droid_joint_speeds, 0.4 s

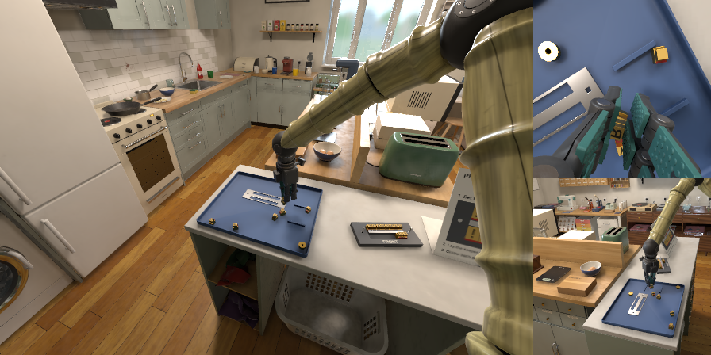R joints 133 11 29 100 -49 -49 119, 758 -92 972, 4 -12 -99, -94 -35 0, 13. Torso joints 643. Base. Camera 138 0 1507, 81 0 -59, -1 -100 0

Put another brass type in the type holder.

[0.03, 0.54, 0.04, 0.27, -0.46, 0.02, -1.36, 0.92, 0.001, 0.000, 0.000, 0.000]
